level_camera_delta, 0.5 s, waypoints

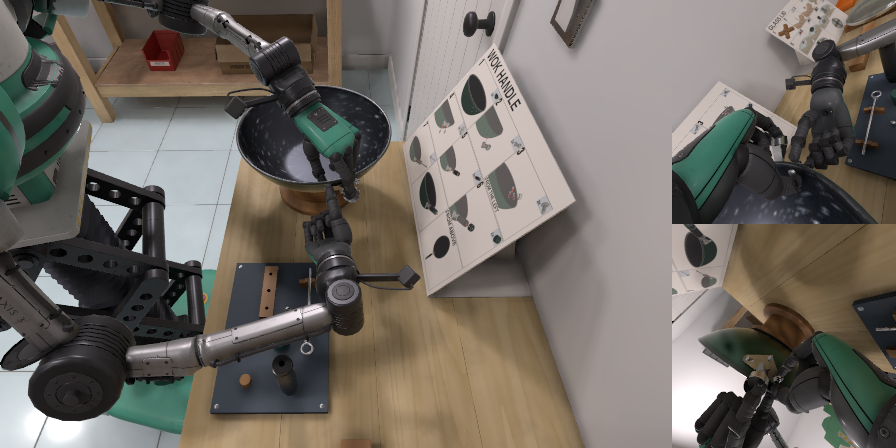R -17 511 470, -18 -43 89, -5 90 42, 5, tips 16 33 124, 16 61 126, 7 45 69, -10 42 62, -21 40 56. L -4 491 473, 16 97 -16, -70 23 68, 32, tips 15 -14 124, 15 -76 125, 6 -45 63, -10 -43 56, -22 -41 51. Base. Camera 646, -1 78 62, 100 1 0

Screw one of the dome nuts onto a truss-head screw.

R500500500500500500495t494511499i507489498m500500499r500500499l500500500 L501501500500500500485t499480497i502514498m500500501r500500500l501500501 B500500500
